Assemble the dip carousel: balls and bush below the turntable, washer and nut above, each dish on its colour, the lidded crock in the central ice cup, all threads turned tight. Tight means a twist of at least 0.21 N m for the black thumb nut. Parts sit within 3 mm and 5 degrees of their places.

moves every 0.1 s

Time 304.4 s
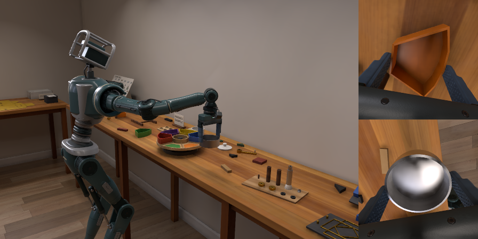C515 R541627629500600499419500441097e468590631 L378661917500600500581500559084e337591855

L504461492500502500500
L508454483500504500500
L514457470500508500500
L520466458500512500500
L525480448500515500500
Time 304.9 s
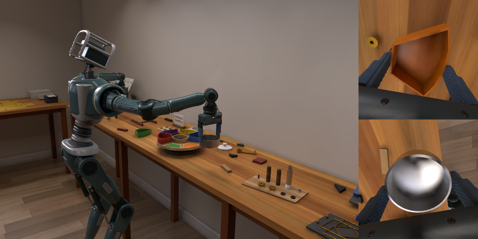C515 R541627629500600499419500441097e468590632 L386639902500600501588500547084e328583854

L528491442499516500500e490494497
L529497439499517500500
L530499438499517500500
L530500438499517500500
L531500437499518500500
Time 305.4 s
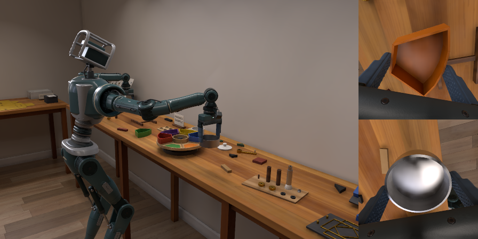C515 R541627629500600499419500441097e468590632 L400637874500600501598500521084e327582853

L531501437499518500500e524494503
L531500437499517500500e529489502
L531499438499517500500
L531499439499517500500
L531500438499517500500
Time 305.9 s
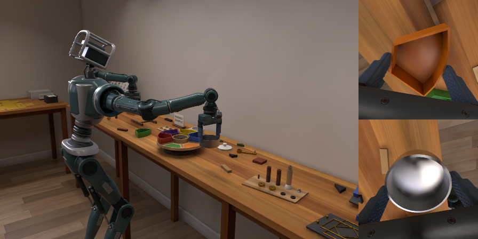C515 R541627629500600499419500441097e468590632 L419637838499600501599501485084e344577855

L530500439499517499500e546491494
L530499439500518499500e551490489
L530499439500517500500e553490485
L530499438499517500500e555494480
L530499439499517500500e555496475
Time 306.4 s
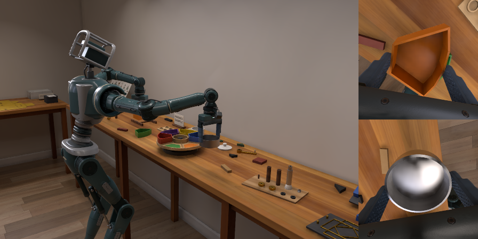C515 R541627629500600499419500441097e468590632 L436637805500600500589500455084e372573849

L530499439500517500500e554497470
L530499439500517499500e552498465
L531499439500517499500e549501461
L530499440499517500500e546502456
L529499441499517500500e540501454
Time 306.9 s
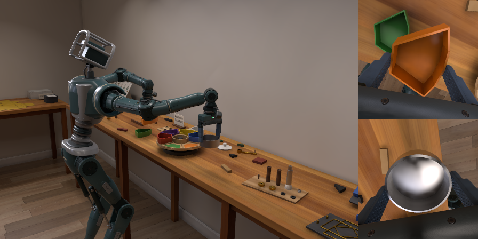C515 R541627629500600499419500441097e468590632 L453637773499600500571501429084e400573830

L527499446500515499500
L522499457500512499500
L515500470500509499500
L508500486
L503499496
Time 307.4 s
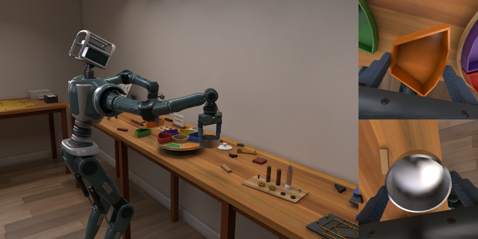C515 R541627629500600499419500441097e468590632 L462636756500600501558501419084e412574813

hold
hold
hold
B500498500
B501495500
L500500500 B501490500
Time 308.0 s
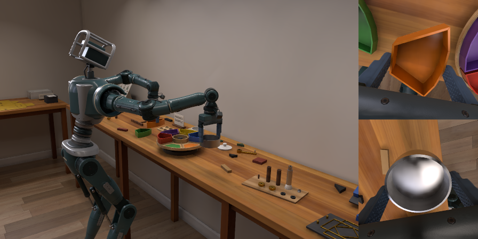C515 R541627629500600499419500441097e469590631 L462636756501600501558500419084e413574812

B502486500
B502482500
B503479500
B503476500
B503473501
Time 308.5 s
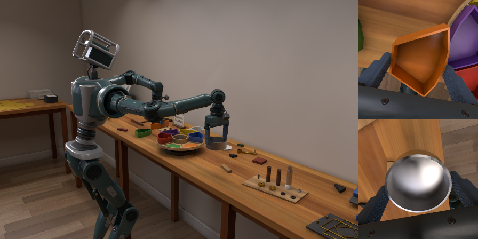C515 R549627620500600499419500441097e475590624 L470636747500600501558500419084e420574805

B503469501
B504467500
B504465500
B504464500
B505462501
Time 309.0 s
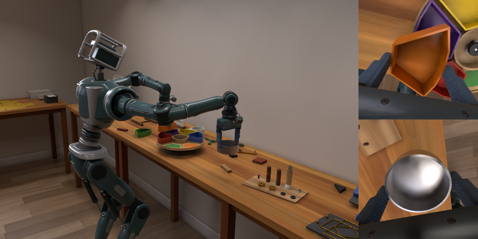C515 R560627608500600499419500441097e488590611 L481636735500600501559500419084e432574792

B505461500
B505461500
B504461500
B504461501
B505462501
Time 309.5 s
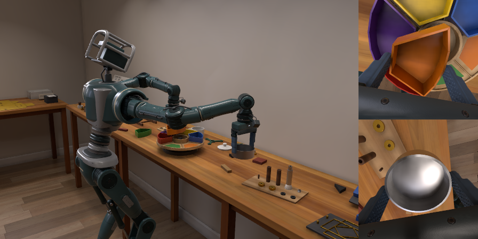C515 R576627592500600499420500441097e502590595 L497636719500600501559500419084e446574776

B505464501
B504465500
B503467500
B504469500
B504472500
